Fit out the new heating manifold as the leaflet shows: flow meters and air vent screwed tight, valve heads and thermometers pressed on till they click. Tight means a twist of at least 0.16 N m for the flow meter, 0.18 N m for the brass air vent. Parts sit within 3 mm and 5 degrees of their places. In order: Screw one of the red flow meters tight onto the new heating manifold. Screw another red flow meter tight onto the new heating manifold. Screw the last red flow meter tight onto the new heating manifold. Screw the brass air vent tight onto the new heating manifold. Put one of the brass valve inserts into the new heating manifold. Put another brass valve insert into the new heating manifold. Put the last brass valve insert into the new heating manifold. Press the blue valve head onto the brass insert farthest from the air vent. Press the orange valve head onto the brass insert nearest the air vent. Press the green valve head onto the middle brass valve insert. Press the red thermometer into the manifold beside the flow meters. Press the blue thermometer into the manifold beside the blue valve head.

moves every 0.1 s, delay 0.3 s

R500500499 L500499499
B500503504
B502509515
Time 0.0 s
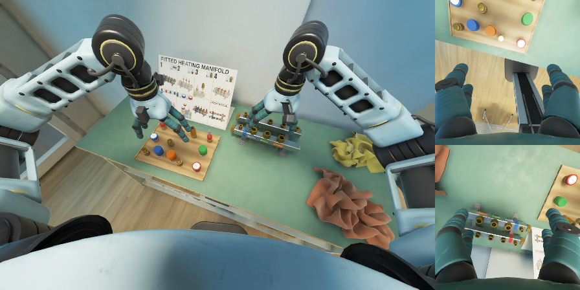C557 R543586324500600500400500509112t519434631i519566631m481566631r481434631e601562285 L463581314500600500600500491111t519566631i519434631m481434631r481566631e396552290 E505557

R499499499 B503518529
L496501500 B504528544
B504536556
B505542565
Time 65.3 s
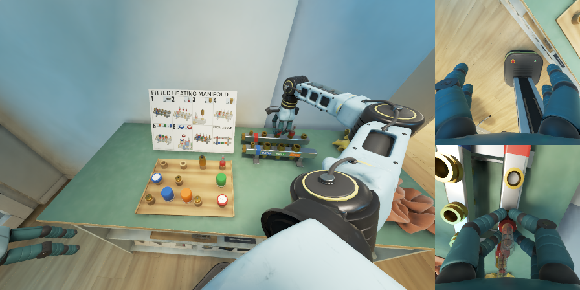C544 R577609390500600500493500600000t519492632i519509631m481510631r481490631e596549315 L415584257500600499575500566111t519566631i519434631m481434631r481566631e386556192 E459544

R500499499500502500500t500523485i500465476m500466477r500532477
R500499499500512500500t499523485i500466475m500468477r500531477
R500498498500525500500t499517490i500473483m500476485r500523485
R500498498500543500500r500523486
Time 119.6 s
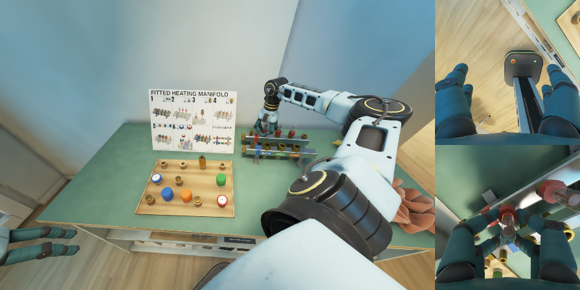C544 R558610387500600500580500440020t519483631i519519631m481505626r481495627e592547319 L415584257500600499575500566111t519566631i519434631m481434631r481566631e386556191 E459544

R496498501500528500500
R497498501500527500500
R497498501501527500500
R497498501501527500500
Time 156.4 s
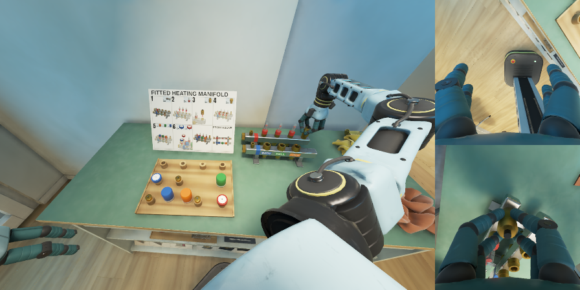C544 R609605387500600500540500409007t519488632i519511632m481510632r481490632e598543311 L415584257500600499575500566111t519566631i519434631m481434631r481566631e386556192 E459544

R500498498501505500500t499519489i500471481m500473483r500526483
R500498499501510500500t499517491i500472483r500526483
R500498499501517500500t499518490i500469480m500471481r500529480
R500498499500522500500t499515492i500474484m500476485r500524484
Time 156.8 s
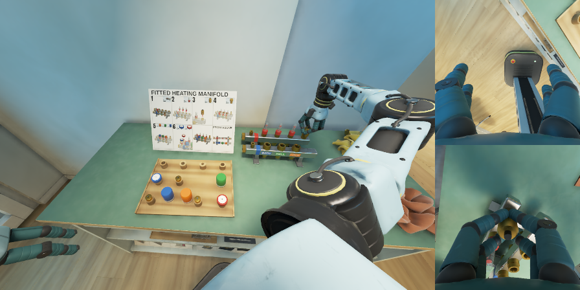C544 R609606387500600499541500409000t520495629i519508630m481507630r481495630e598543311 L415584257500600499575500566111t519566631i519434631m481434631r481566631e386556192 E459544

R500498499500526500500t499516490i500471481m500473482r500527481
R500498499500528500500t498518489i500468478m500470479r500530478
R500498499500530500500t498520487i500465475m500468476r500533475
R500498499500530500500
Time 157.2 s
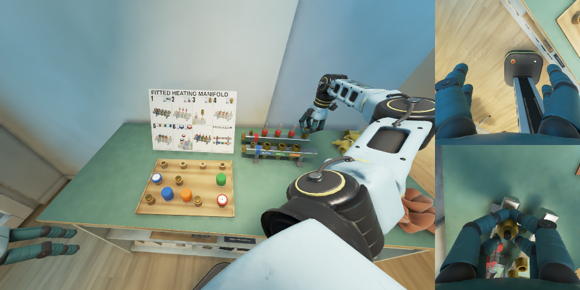C544 R609606387500600500527500404000t520497628i519508630m481506629r481495630e598543311 L415584257500600499575500566111t519566631i519434631m481434631r481566631e386556192 E459544

R500498499500530500500
R500498499500529500500
R500498499501529500500
R500498499501529499500
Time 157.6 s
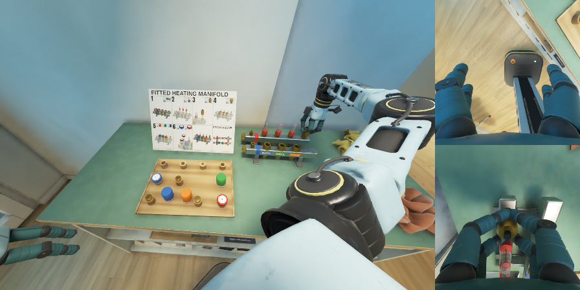C544 R609606387500600500492500400000t520497628i519508630m481506629r481495630e598543311 L415584257500600499575500566111t519566631i519434631m481434631r481566631e386556192 E459544

R500498499500530499500
R500498499500530500500
R500498499500529500500t498518489i500468478m500471479r500530478
R500498498500529500500t498520488i500466475m500468476r500533475
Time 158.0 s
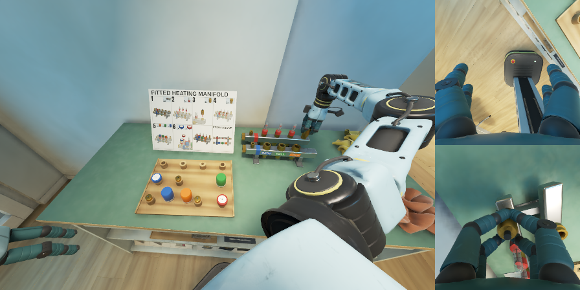C544 R609606387500600500461500408000t520497628i519508630m481506629r481495630e598542311 L415584257500600499575500566111t519566631i519434631m481434631r481566631e386556192 E459544

R500498498500529500500t498520487
R500498498500529500500
R500498498500529500500
R500498498500529500500
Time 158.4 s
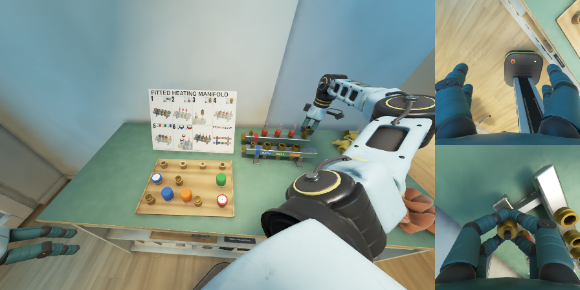C544 R609606387500600500434500425000t520497628i519508630m481506629r481495629e597542312 L415584257500600499575500566111t519566631i519434631m481434631r481566631e386556192 E459544

R500498498500524500500
R500498498500518500500
R500499498500494500500
hold
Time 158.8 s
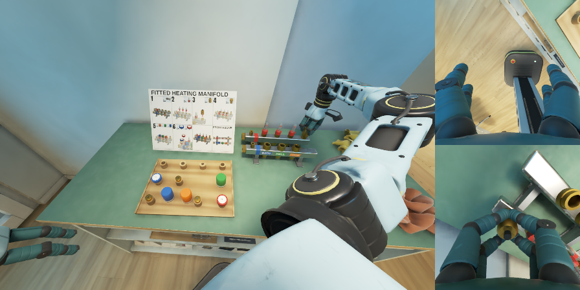C544 R609606387500600500414499448000t520497628i519507630m481506629r481496629e597541311 L415584257500600499575500566111t519566631i519434631m481434631r481566631e386556192 E459544

hold
hold
hold
Rt499518489i500468477m500471479r500530477
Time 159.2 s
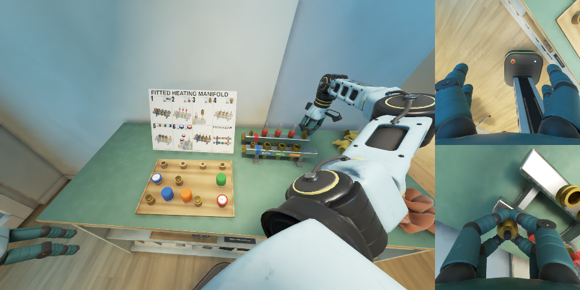C544 R609606387499600500414499450000t520497628i519507630m481506629r481495630e597541312 L415584257500600499575500566111t519566631i519434631m481434631r481566631e386556192 E459544

Rt499506496i500481489m500484490r500517489
Rt499492501i500501498m500504499r500497499
Rt499485503i500510501m500513502r500488501
Rt499484503i500511501m500514502r500487502
Rt499484503i500511502m500515503r500486502
Rt499493501m500507501r500489501
Rt499500500i500501500m500502500r500497500
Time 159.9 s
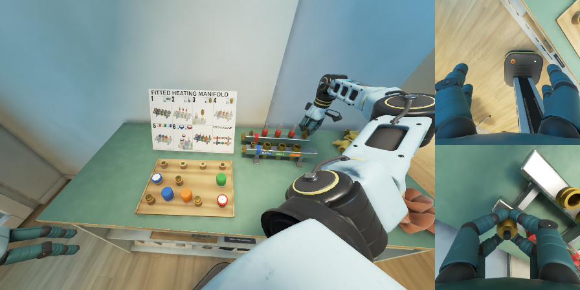C544 R609606387499600500415499447001t520493628i519510629m481507628r481492629e597541312 L415584257500600499575500566111t519566631i519434631m481434631r481566631e386556192 E459544

Rt499503500i500499500m500499500r500501500
Rm500498500r500503500
hold
hold
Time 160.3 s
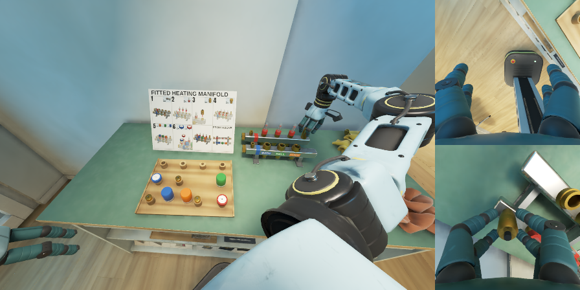C544 R609606387500600500415499447024t519479631i519520631m481520631r481479631e597541312 L415584257500600499575500566111t519566631i519434631m481434631r481566631e386556192 E459544

Rr500501500
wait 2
R500491499
R499481499t500494500i500506500m500506500r500494500
R497468497t500492500i500508500m500508500r500492500
R491459494m500508500
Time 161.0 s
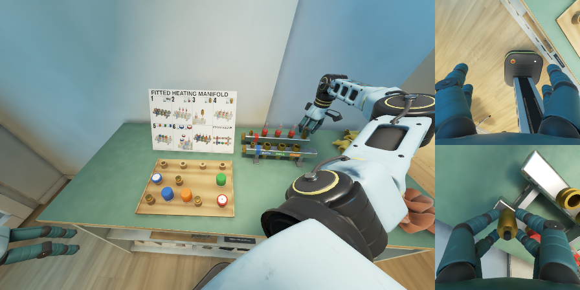C544 R609606387500600500415499447020t518482631i519518631m481518631r481482631e597541312 L415584257500600499575500566111t519566631i519434631m481434631r481566631e386556192 E459544

R475459488500499500500
R459464482500498500500
R446473476500496500500r500499500
R439480472500495501500e508484478
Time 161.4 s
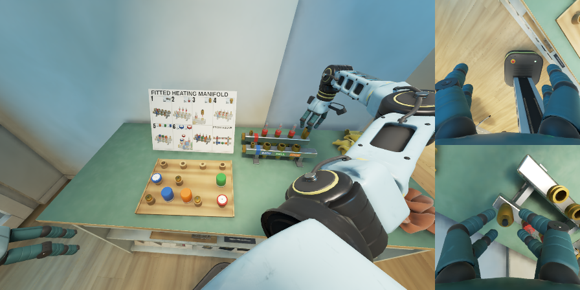C544 R607597386500600500415500447034t518475631i519525631m481525631r481475631e598539311 L415584257500600499575500566111t519566631i519434631m481434631r481566631e386556192 E459544

R435487470500494501500
R434491470500493501500
R433494470499492501500
R433496470499492501500
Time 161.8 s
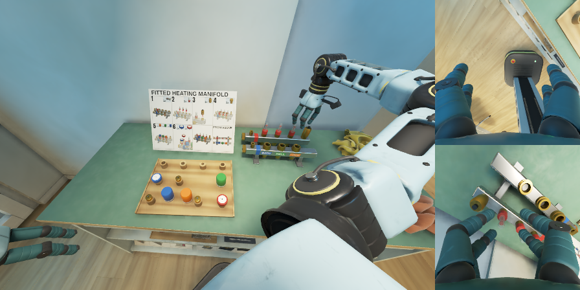C544 R594589381501600500417501444036t518474631i519526631m481526631r481474631e600532304 L415584257500600499575500566111t519566631i519434631m481434631r481566631e386556192 E459544

R433498470499492501500
R433500470499492501500e498504507
R433501470499492502500e497510513
R433502471499492502500
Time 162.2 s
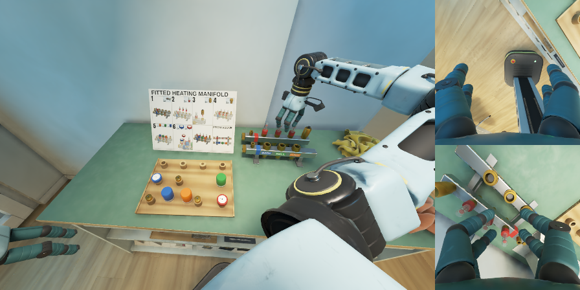C544 R571586371501600501422501437036t518474631i519526631m481526631r481474631e601529300 L415584257500600499575500566111t519566631i519434631m481434631r481566631e386556192 E459544

R433503471500492501500
R432504470500492501500
R432505470500492501500
R432505470499493502500
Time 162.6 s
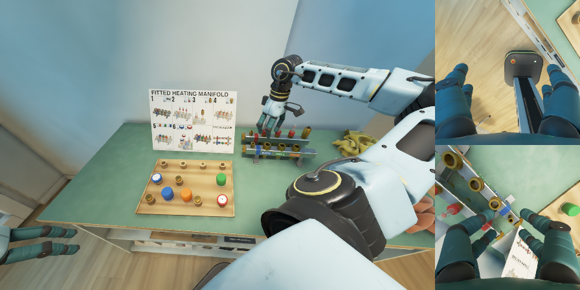C544 R550586362501600500428501430036t518474631i519526631m481526631r481474631e600531303 L415584257500600499575500566111t519566631i519434631m481434631r481566631e386556192 E459544

R433506471499493502500
R434507471499493502500e453579549
R434507471500493501500e442573545
R433507471500492501500e438554538
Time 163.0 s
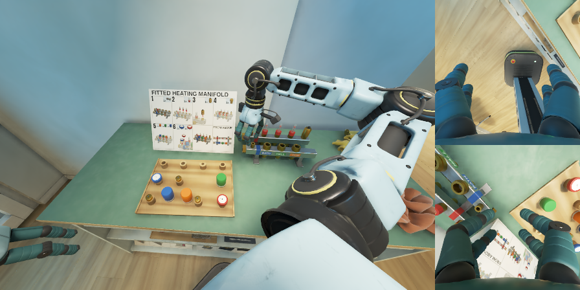C544 R531588354501600500434501425036t518474631i519526631m481526631r481474631e596540314 L415584257500600499575500566111t519566631i519434631m481434631r481566631e386556192 E459544

R432507470501492500500e435531533
R432508470501492500500e439515527
R433509470501492500500e440502523
R434510471500492501500e442493519
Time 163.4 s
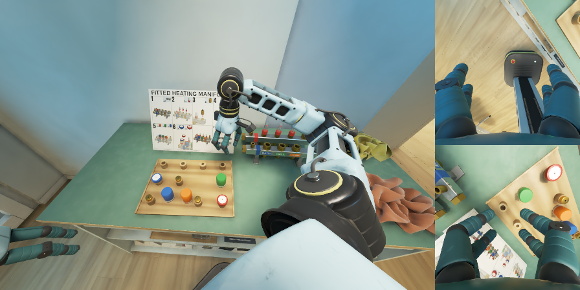C544 R511590345500600499439500421036t518474631i519526631m481526631r481474631e580562328 L415584257500600499575501566111t519566631i519434631m481434631r481566631e386556192 E459544

R435511471500492501500e443488515
R435512471500492501500e442485511
R435514471500492501500e442481507
R436515472500492501500e440486502
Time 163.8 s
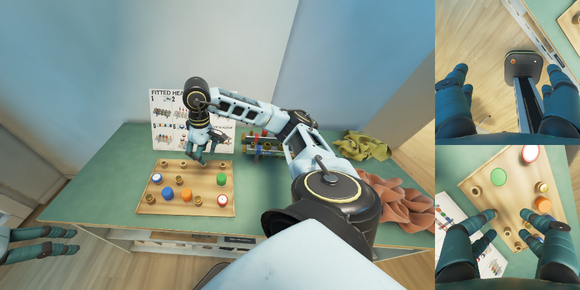C544 R487593335501600500447500415036t518474631i519526631m481526631r481474631e561565336 L416584257500600499575500566111t519566631i519434631m481434631r481566631e387556192 E459544

R436517473500492502500
R437519473500493502500
R437521473500493502500
R439524473500493501500
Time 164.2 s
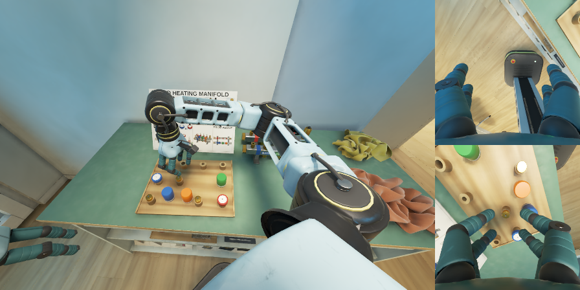C544 R466598326501600500455501411036t518474631i519526631m481526631r481474631e542560339 L416584257500600499575500566111t519566631i519434631m481434631r481566631e387556192 E459544

R444528475500493502500
R452531478500494502500
R466529484500495502500
R480524490
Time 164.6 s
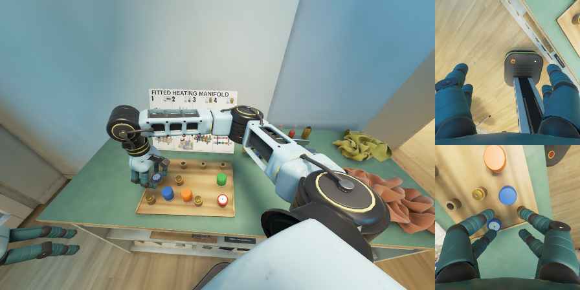C544 R447605318501600500462501407036t518474631i519526631m481526631r481474631e522561335 L416584257500600499575500566111t519566631i519434631m481434631r481566631e387556192 E459544

R491516496
hold
hold
hold
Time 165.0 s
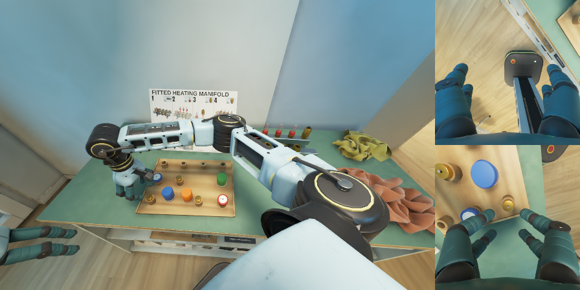C544 R436612313501600500467501406036t518474631i519526631m481526631r481474631e510564330 L416584257500600500575500566111t519566631i519434631m481434631r481566631e387556192 E459544

hold
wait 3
R502499500
hold
hold
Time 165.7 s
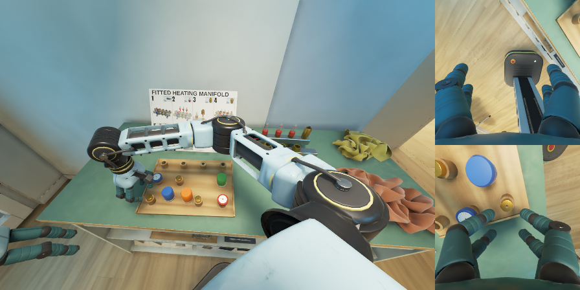C544 R435615313500600500467500406036t518474631i519526631m481526631r481474631e510565329 L416584257500600500575500566111t519566631i519434631m481434631r481566631e387556192 E459544

hold
R501507500t500501500i500499500m500499500r500501500
R501514500t500505499i500494499m500494499r500506499
R501521500t500501500i500499500m500499500r500501500
R501523500t500505499i500493499m500493499r500507499
R502520500t500504500i500496500m500496500r500503500
R502514500r500504500
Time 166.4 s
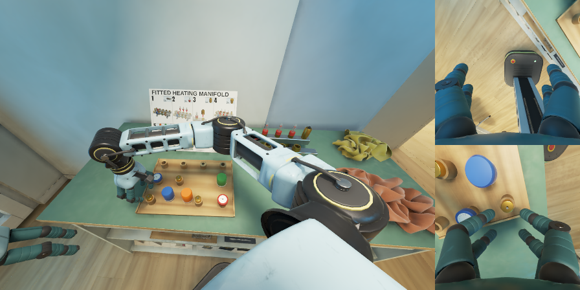C544 R435616313500600500467500406034t518475631i519525631m481525631r481475631e510565329 L416584257500600500575500566111t519566631i519434631m481434631r481566631e387556192 E459544

R501508500t500504501i500496501m500496501r500503501
Rt500504501i500496501m500496501r500503501
Rt500504500i500496500m500496500r500504500
Rt500503499i500495499m500496499r500504499
